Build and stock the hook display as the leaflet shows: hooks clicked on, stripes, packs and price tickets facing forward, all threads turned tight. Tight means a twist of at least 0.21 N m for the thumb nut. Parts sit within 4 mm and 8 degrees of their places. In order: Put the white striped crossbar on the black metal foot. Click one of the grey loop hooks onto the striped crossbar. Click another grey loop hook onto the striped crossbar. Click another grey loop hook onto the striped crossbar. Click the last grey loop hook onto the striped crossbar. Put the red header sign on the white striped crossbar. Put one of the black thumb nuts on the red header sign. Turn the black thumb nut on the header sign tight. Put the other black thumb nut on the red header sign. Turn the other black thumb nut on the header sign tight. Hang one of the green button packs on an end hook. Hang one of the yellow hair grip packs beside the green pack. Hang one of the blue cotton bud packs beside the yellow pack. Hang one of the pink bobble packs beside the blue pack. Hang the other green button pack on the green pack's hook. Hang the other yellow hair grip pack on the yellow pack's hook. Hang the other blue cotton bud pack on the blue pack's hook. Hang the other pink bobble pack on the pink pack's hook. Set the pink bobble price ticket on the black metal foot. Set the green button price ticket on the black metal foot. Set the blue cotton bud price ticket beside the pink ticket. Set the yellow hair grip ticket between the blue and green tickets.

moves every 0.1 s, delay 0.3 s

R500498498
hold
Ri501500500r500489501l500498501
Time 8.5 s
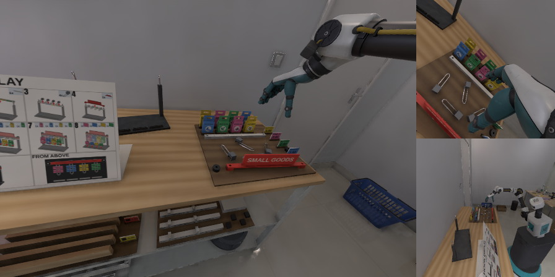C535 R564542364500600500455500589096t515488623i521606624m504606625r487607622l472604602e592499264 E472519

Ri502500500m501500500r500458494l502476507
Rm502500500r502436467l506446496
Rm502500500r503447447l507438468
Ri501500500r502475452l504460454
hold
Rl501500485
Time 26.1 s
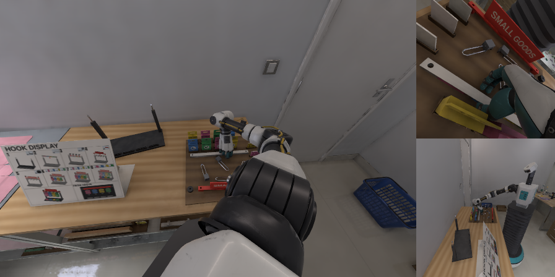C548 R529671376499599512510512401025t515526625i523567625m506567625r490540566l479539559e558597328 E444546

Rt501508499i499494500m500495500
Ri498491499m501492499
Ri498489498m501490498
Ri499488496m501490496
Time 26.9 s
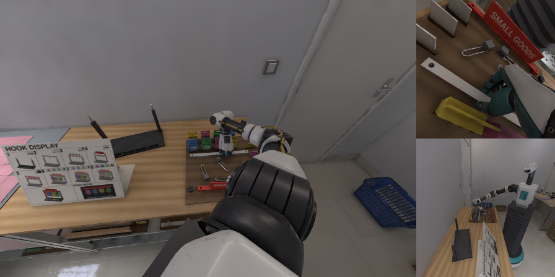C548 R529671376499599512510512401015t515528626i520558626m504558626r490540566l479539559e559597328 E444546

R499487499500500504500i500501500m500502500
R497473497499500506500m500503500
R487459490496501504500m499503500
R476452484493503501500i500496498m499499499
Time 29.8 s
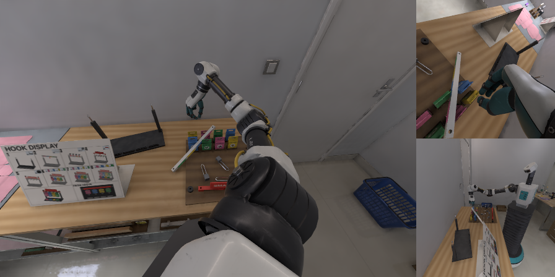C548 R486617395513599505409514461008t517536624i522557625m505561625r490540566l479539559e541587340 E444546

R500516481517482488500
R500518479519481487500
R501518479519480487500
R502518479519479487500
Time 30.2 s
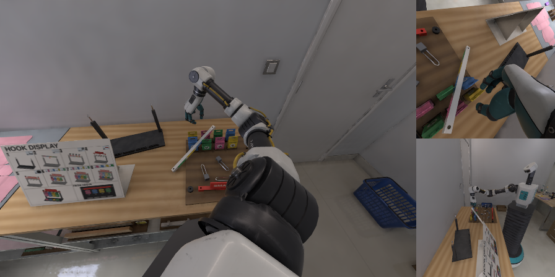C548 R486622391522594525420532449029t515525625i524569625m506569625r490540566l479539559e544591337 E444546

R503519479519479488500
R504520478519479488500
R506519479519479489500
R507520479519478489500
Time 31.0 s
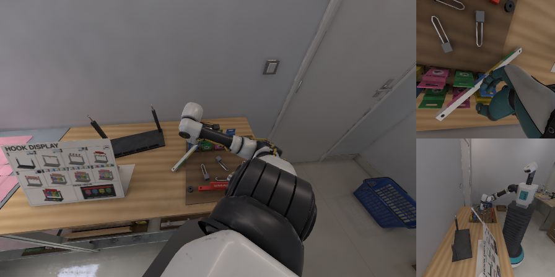C548 R490638377514555582475582449029t515525625i524569625m506569625r490540566l479539559e553614316 E444546

R502522484520480487500
R499522486520481486500
R495523488520482485500
R491521490519483485500
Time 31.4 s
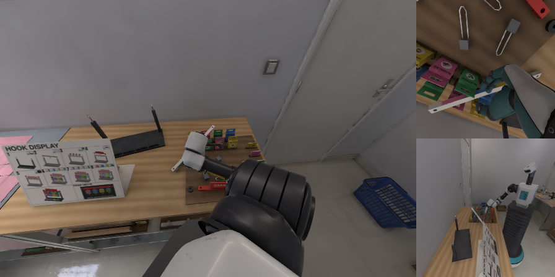C548 R492646370494528596502596472029t515525625i524569625m506569625r490540566l479539559e554629289 E444546

R488519492517485487500
R488516495514487489500
R489514503509492493500
R491511511
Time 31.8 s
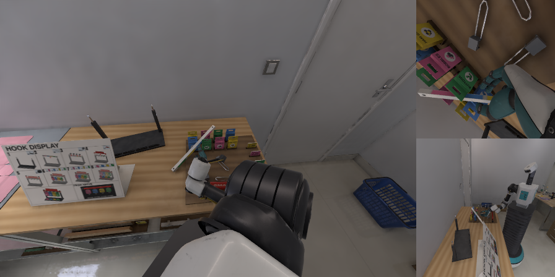C548 R489654366472506596526596502029t515525625i524569625m506569625r490540566l479539559e552634269 E444546

R493506512500499499500
hold
R498500501500500500500
R499499499
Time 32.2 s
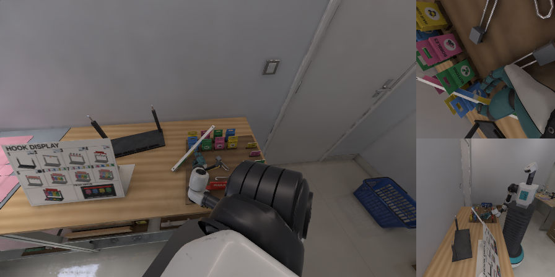C548 R485660368464498593533593515029t515525625i524569625m506569625r490540566l479539559e549635269 E444546

hold
Rt500502500i500498500m500498500
R497499507499500499500t500506499
R493499516t500502500i500499500m500499500
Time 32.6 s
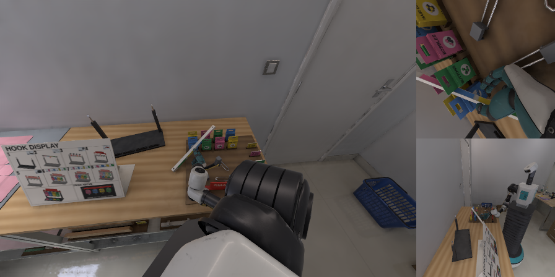C548 R484660368463498593534593515029t515525625i524569625m506569625r490540566l479539559e549635269 E444546

R491499519500500499500i500499500m500499500
R493499516
R495498510
hold
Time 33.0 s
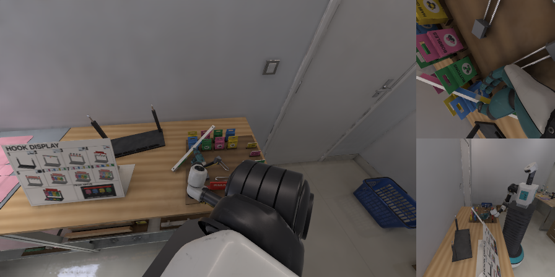C548 R483660373463499593534593515024t515528624i524567625m506567625r490540566l479539559e546636274 E444546

hold
Rt500503500i498499500m499499500
Rt501510500i498493500m498492501
Rt501510500
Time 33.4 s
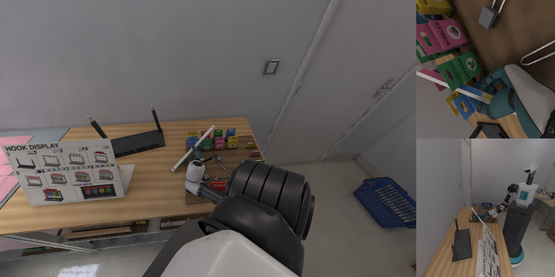C548 R481660376463499593535593515024t515527625i524567625m506567625r490540566l479539559e545636276 E444546

Ri499492500m499491500
Rt500506499i499494500m500494499
Rt500509498i499492499m500490497
Rt500513497m500489496
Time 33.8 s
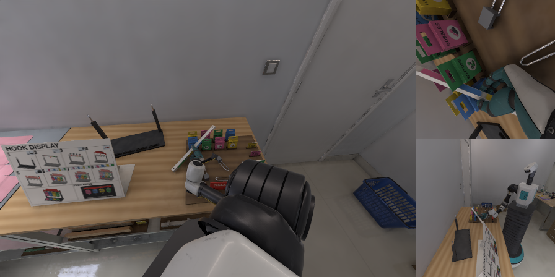C548 R481660376463499593535593515012t516534625i522561626m504561626r490540566l479539559e545636276 E444546

Rt501517495i499492498
Rt501521493i499490497
Rt501522493i499489497
Rt501523492i499487496
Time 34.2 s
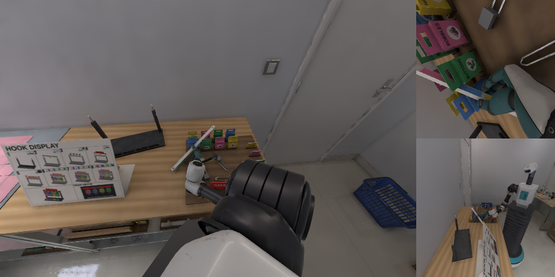C548 R481660376463499593535593514009t515533626i521558626m503558627r490540566l479539559e545636276 E444546

hold
hold
hold
R498499500
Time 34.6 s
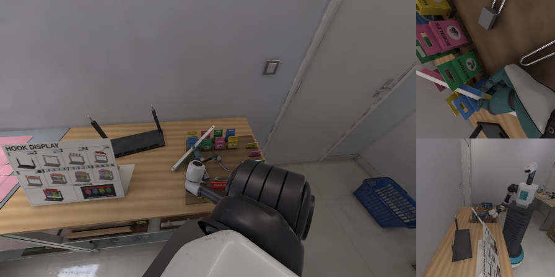C548 R481660376463499593535593515008t515535626i521558627m503558627r490540566l479539559e545636276 E444546

R498500500
hold
hold
R499491500499499499500
R499483500499497499500
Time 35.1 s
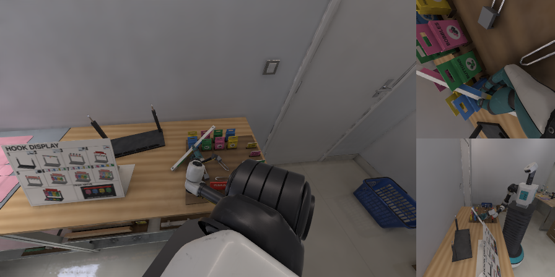C548 R481660376463499593535593515008t515534626i520558627m503558627r490540566l479539559e545636276 E444546

R500478500500495500500t498505498
R500478500500495500500t499508497
R500476500500495500500t499511496
R500476500501495500500t501519493i500492497
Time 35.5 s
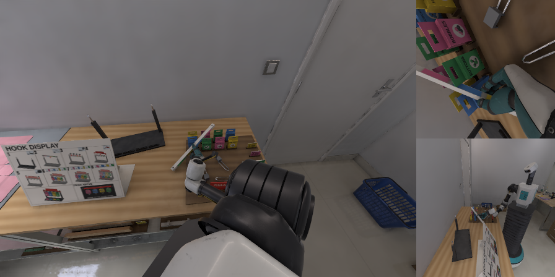C548 R481655376460500591535593515009t515534626i520558627m503558627r490540566l479539559e548635278 E444546

R500478500501495500500t502526491i500494498
R499480500500496500500t504531488i500495498
R499487499500497500500
R499494499
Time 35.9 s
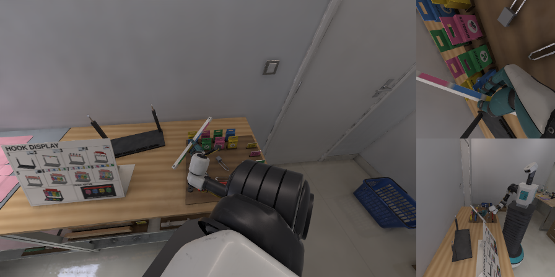C548 R481646376453500588533593518009t514532625i521556626m503557626r490540566l479539559e555631282 E444546

hold
hold
R498487504504501497500
R498475508508502493500
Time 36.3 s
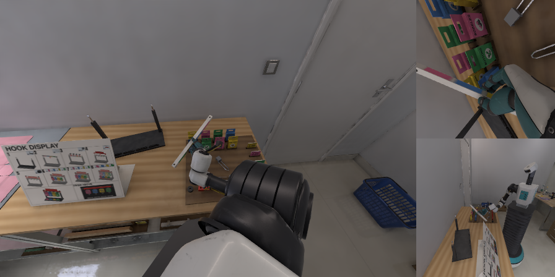C548 R481643376451500587533593519008t516538624i521562628m503560628r490540566l479539559e557629285 E444546

R496463514513502489500
R495456519516503486500
R495451524518504484500
R495450527519504483500
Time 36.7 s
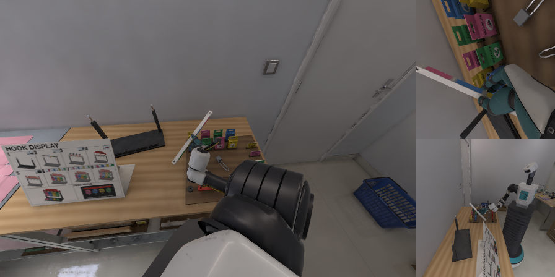C548 R481634380452495588541587528008t516538624i521562628m503560628r490540566l479539559e553630287 E444546

R495451529520504483500
R496453531520505482500
R498456532520505482500
R499459532520504481500
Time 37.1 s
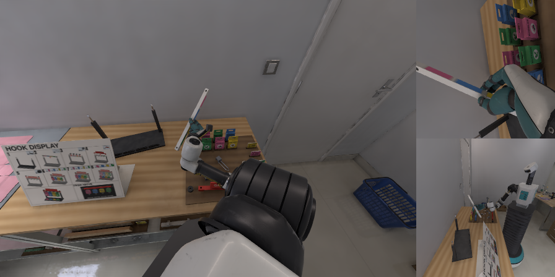C548 R479613391454482587562564546008t516538624i521562628m503560628r490540566l479539559e546630298 E444546

R501463531520504481500
R502464532520504482500
R503466532519503482500
R504467531519503481500
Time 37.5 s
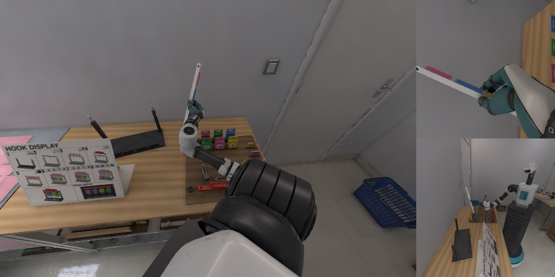C548 R479596405453471583578529555008t516538624i521562628m503560628r490540566l479539559e542624310 E444546

R505469529518503481500
R505470527517503482500
R505473524516503483500
R505477519514503484500
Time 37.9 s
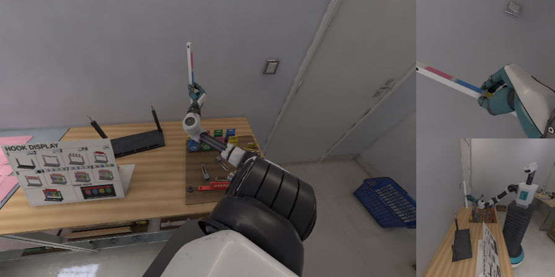C548 R480582418447462576584491554008t516538624i521562628m503560628r490540566l479539559e542615321 E444546

R504482514512503486500
R503487509509502489500
R501493504
R500496500
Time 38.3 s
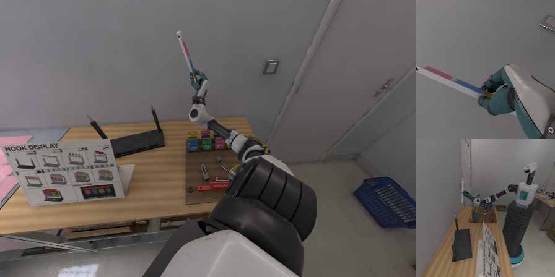C548 R482573427441460570580461545008t516538624i521562628m503560628r490540566l479539559e543607328 E444546

R500497498500500500500
hold
hold
B504503500
B510508500
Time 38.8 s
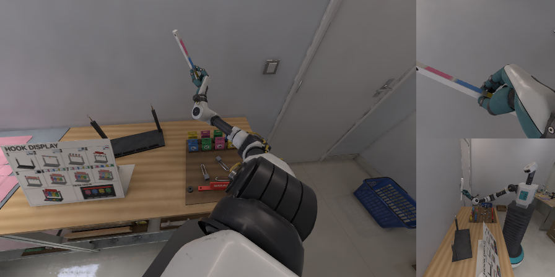C548 R482571429440460569578455543008t516538624i521562628m503560628r490540566l479539559e543606329 E444546

B516514500
B523520501
B529525501
B535529501
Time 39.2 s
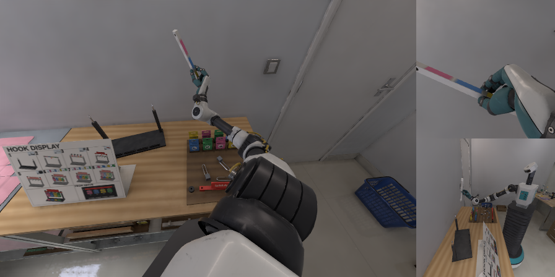C548 R482571428440460569579456543008t516538624i521562628m503560628r490540566l479539559e541606328 E444546

R499499500 B540534500
B543537500
B546539501
B548541501
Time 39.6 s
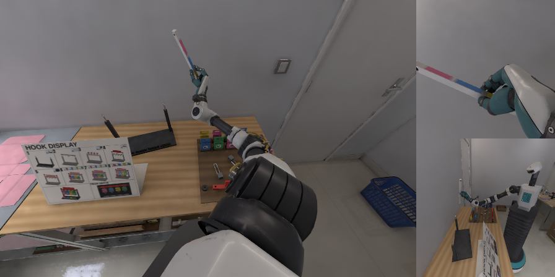C548 R482571428440460569578455543008t516538624i521562628m503560628r490540566l479539559e542606329 E444546

B549542501
B549542501
B548541501
B547540501
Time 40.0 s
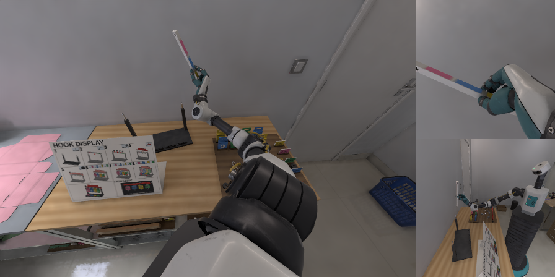C548 R482572429440460569578455543008t516538624i521562628m503560628r490540566l479539559e543606329 E444546

B543537501
B541535501
B536530501
B530525500
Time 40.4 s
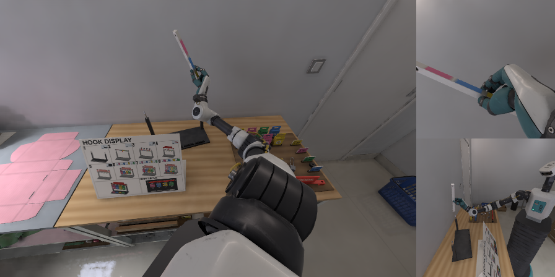C548 R483572429440461569578455543008t516538624i521562628m503560628r490540566l479539559e544606329 E444546

B524521500
B518516500
B511509500
hold
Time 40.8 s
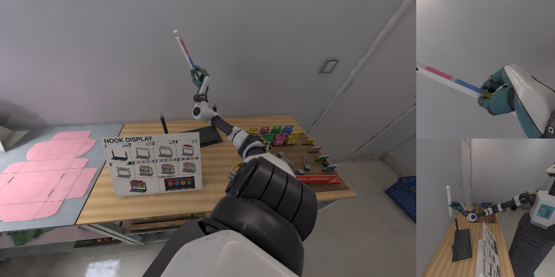C548 R483572429440461569579455543008t516538624i521562628m503560628r490540566l479539559e544606329 E444546

hold
hold
hold
hold
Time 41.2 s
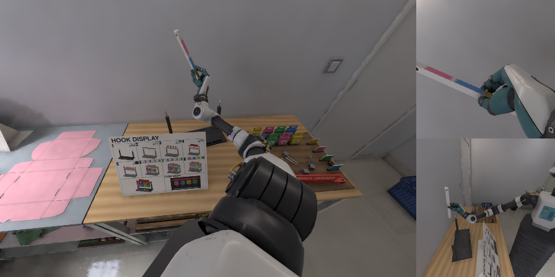C548 R483572429440460569579455543008t516538624i521562628m503560628r490540566l479539559e544606329 E444546

hold
hold
hold
hold
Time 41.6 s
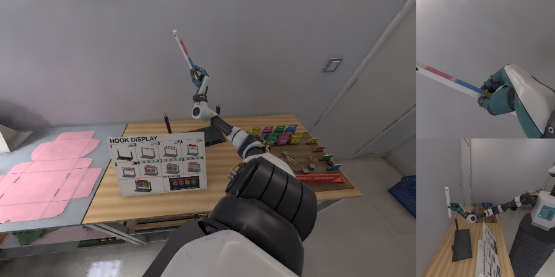C548 R482571429440460569578455543008t516538624i521562628m503560628r490540566l479539559e543606329 E444546

hold
hold
R499500498
R499507498e500508501
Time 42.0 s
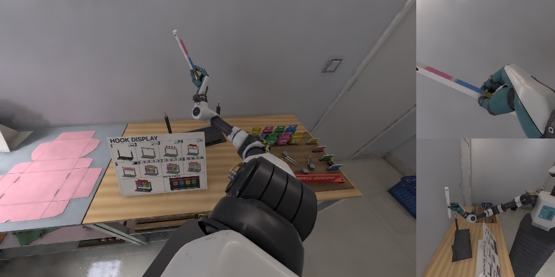C548 R482572429440460569579455543008t516538624i521562628m503560628r490540566l479539559e543606329 E444546

R500515499e501517501
R500523499e501523502
R500525499e500523501
R499522499e500521501
